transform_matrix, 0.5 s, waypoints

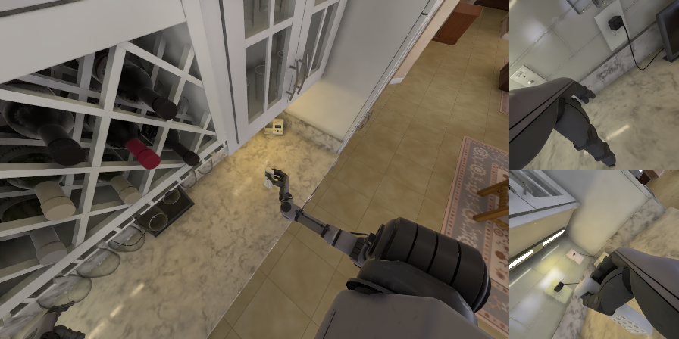R 443 -465 180, 100 0 0, 0 -100 0, 18, tips 16 26 125, 21 59 126, 5 59 125, -12 59 122, -30 57 109. L 592 425 173, 0 0 -100, -100 0 0, 96, tips 15 12 123, 26 -105 124, 5 -106 125, -16 -106 122, -40 -102 103. Base. Camera 205 -54 926, 35 -42 -84, -76 -65 0
right matrix: 0.002 -0.002 1.000 0.443 -0.004 -1.000 -0.002 -0.465 1.000 -0.004 -0.002 0.180; gripper: 0.018; thumb: 0.016 0.026 0.125; index: 0.021 0.059 0.126; middle: 0.005 0.059 0.125; ring: -0.012 0.059 0.122; little: -0.030 0.057 0.109
left matrix: 0.000 -1.000 -0.001 0.592 -1.000 0.000 -0.001 0.425 0.001 0.001 -1.000 0.173; gripper: 0.096; thumb: 0.015 0.012 0.123; index: 0.026 -0.105 0.124; middle: 0.005 -0.106 0.125; ring: -0.016 -0.106 0.122; little: -0.040 -0.102 0.103
base: 0.000 0.000 0.000

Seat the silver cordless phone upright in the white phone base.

right matrix: 0.000 0.000 1.000 0.444 -0.004 -1.000 0.000 -0.464 1.000 -0.004 0.000 0.183; gripper: 0.003; thumb: 0.018 0.059 0.113; index: 0.020 0.040 0.119; middle: 0.005 0.053 0.122; ring: -0.012 0.055 0.120; little: -0.031 0.056 0.109
left matrix: 0.000 -1.000 0.000 0.593 -1.000 0.000 0.000 0.425 0.000 0.000 -1.000 0.173
base: 0.000 -0.002 0.002
